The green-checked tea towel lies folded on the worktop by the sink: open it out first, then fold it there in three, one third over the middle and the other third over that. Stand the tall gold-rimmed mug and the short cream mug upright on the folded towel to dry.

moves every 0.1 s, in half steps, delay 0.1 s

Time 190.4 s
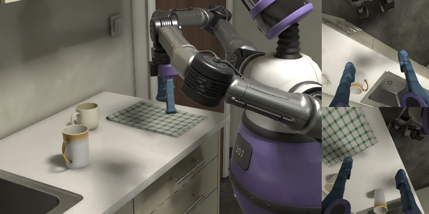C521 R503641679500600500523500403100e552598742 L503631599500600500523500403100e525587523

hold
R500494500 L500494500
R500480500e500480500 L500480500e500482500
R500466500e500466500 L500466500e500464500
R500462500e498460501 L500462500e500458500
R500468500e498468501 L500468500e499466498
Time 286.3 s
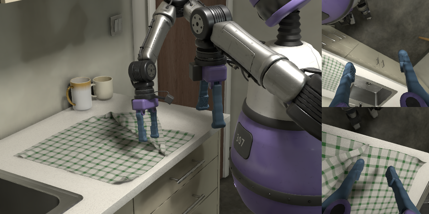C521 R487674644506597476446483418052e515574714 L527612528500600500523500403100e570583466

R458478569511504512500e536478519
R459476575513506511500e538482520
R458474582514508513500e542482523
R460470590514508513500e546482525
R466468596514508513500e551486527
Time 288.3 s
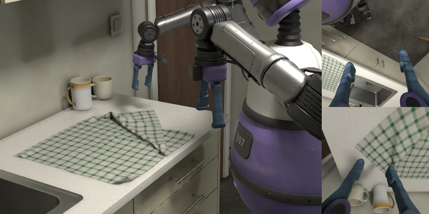C521 R480661737486599505431494428052e565585742 L527612528500600500523500403100e570583466

R520530528498496492500e508542511
R517530523498494492500e503542510
R513532516498494492500e502538508
R511530512498494492500e497534506
R509526509498492492500e498532505
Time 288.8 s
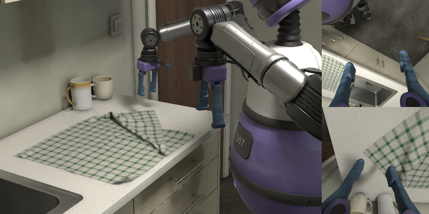C521 R485670743492600502434497425052e567596745 L527612528500600500523500403100e570584466

R507522508499492494500e497526504
R505520504500492496500e495524503
R504518503500494496500e496518502
R501516502500494496500e494514501
R501512502500494496500e494516501
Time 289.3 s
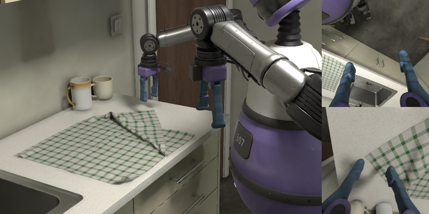C521 R487676745498600501440499420052e566603746 L527612528500600500523500403100e570583466

R501508502498496496500e494516501
R501506502499498498500
R500504500500498500500
hold
hold
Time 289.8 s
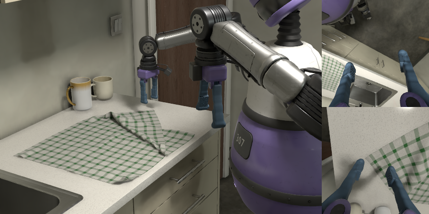C521 R487678745500600500442500418052e565606747 L527612528500600500523500403100e570583466

R496528497499500498486
R492552498
R493550499
R498534501
R502526499
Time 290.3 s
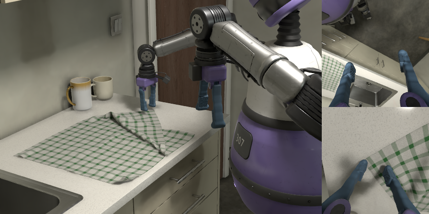C521 R485687745501600499442500418038e562607746 L527612528500600500523500403100e570583466

R502524499
R500516500
hold
hold
R500510500500500500490
R500512500500500500490
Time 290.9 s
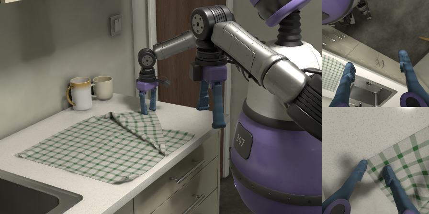C521 R486690744500600500442500418038e561607746 L528612528500600500523500403100e570583466

R500512500500498500490
hold
R501512502499500498490
R501512502499500498490
R500512500500500500490
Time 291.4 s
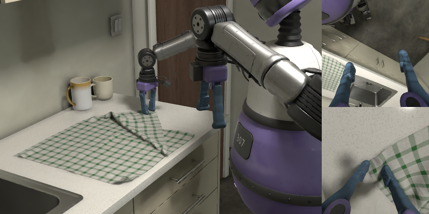C521 R486690744500600500443500418028e560607746 L528612527500600500523500403100e570583466

R500512500500500500490
R501510502499500498491
R501510502499500498492
R500508500500500500495
hold
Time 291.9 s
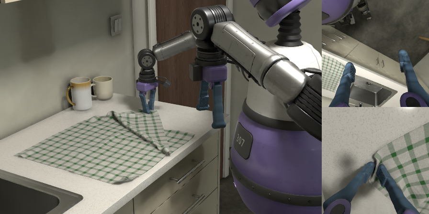C521 R485690744500600500442500418004e560607746 L528612528500600500523500403100e570583466

hold
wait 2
R487476493499504498500
R473444488499508498500
R458420482500510500500
R451412477500512500500
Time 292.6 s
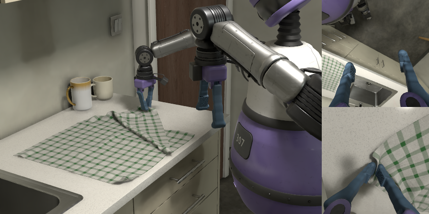C521 R483685743501600500440500420002e559607746 L527612528500600500523500403100e570583466

R442418468500516500500
R431432462500520500500
R422446454500522500500
R418458449500524500500
R413470445500526500500e408512466
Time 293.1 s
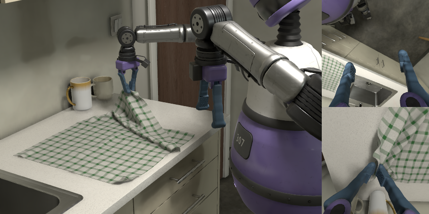C521 R466664734501600500428500431002e545611743 L527612528500600500523500403100e570583466

R410482444503528501500
R409498443503528501500
R413512441501528502500
R415526441501526502500
R420540446501526502500
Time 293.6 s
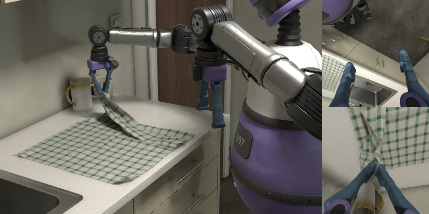C521 R441661718501600500413501452002e520615730 L527612528500600500523500403100e570583466

R426556449501526502500
R433566452501522502500
R445576457501518502500e452520433
R457580467501514502500
R469570476499510503500
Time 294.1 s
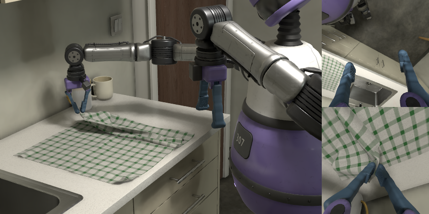C521 R422676705501600500404501472002e501620710 L527612528500600500523500403100e570583466

R480554484499508503500
R489530492
hold
R500500500
hold
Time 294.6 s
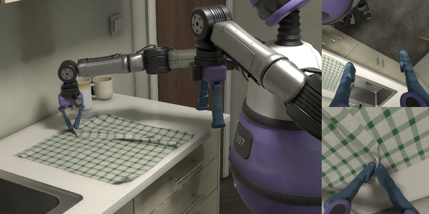C521 R417688700500600500403500478002e497625701 L527612528500600500523500403100e570583466

hold
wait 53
R500500500500500500540
R500500500500500500540
R500500500500500500540
R500500500500500500540
